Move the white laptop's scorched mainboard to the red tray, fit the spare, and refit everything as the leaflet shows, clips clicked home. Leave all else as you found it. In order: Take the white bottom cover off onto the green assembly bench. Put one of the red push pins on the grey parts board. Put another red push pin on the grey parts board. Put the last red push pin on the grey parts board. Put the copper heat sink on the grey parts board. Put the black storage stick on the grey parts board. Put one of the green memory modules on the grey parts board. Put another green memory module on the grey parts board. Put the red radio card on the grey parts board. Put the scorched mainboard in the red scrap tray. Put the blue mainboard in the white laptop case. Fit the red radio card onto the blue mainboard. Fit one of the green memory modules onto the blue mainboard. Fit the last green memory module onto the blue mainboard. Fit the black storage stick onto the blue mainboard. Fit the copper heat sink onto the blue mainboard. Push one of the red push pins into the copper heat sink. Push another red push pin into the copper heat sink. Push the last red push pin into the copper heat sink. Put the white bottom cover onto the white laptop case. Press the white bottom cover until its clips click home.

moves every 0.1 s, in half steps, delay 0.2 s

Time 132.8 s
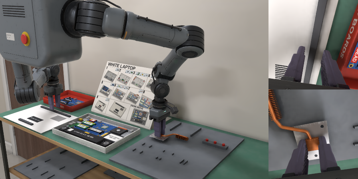C517 R530657588500600500437500423023e551543533 L391657682499600500565500576032e385606595

R437480530
R422484539
R414492542
R409498544e465514573
R409500544500498500500
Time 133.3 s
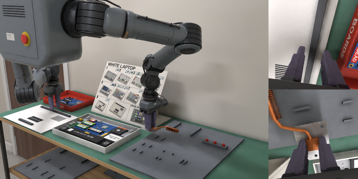C517 R517650595500600500437500423023e549542541 L391657682499600500565500576032e385606595

R411498544
R411498544
R411500544
R409500544e441512567
R412502542
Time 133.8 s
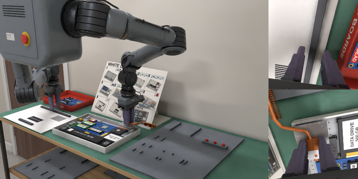C517 R493650607500600500437500422023e538547560 L391657682499600500565500576032e385606595

R418508540
R426514535
R447514525
R466512515
R485506507
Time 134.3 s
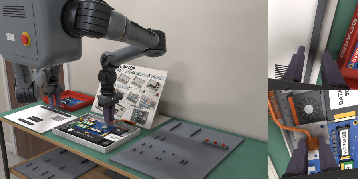C517 R470652618500600499437500422023e520552576 L391657682499600500565500576032e385606595

R498502502
hold
hold
R500510500
R500520502
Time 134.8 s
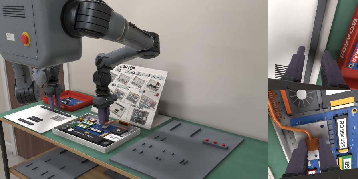C517 R465653620500600500437500422023e516554578 L391657682499600500565500576032e385606595

R500520502
R500516500
R500514500
R500510500
R500506500
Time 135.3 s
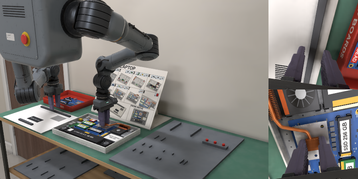C517 R465657621500600500437500422023e515556578 L391657682499600500565500576032e385606595

hold
hold
R500500500
hold
hold
hold
R500500500500500500510
R500500500500500500506
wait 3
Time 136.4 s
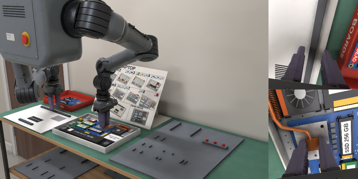C517 R465659621500600500437500422023e515557578 L391657682499600500565500576032e385606595

hold
R500496500
R500486500
R508476497500500500491
R525470490
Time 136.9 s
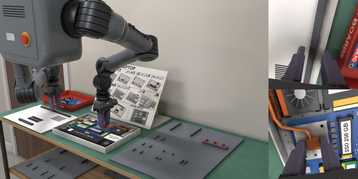C517 R465658621500600500437500422029e515557578 L391657682499600500565500576032e385606595

R548470482
R573474473
R590480466
R596490463
R598498461e562476440
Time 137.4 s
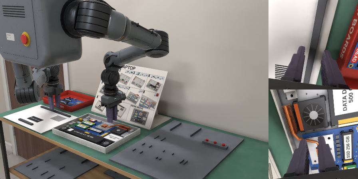C517 R477650616500600500438500422020e525552572 L391657682499600500565500576032e385606595

R598500461e558474437
R598500463e552478435
R598500463e546480434
R600500461e540480434
R600500461e534480437
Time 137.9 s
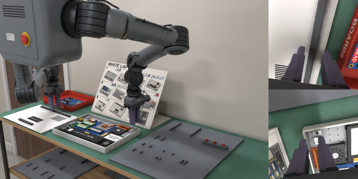C517 R502650606500600500438500422020e541546555 L391657682499600500565500576032e385606595

R600500463
R598500463
R598500461
R598500461
R600500461e514482455
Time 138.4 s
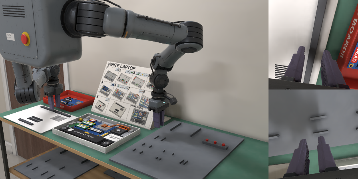C517 R532650594500600500438500422020e551540537 L391657682499600500565500576032e385606595

R598500463e511480465
R598500463
R600500463
R596504463
R590510464
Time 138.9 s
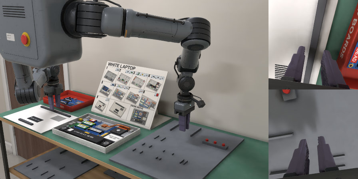C517 R557650585500600500438500422020e554536526 L391657682499600500565500576032e385606595

R577516469
R554516479
R531510489
R515504495
hold
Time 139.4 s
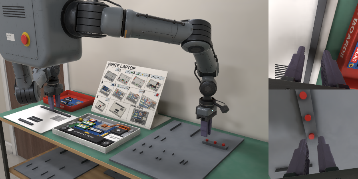C517 R580653576500600500438500422020e554538523 L391657682499600500565500576032e385606595

hold
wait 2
R498512502
R498524502
R498524502
R500516500
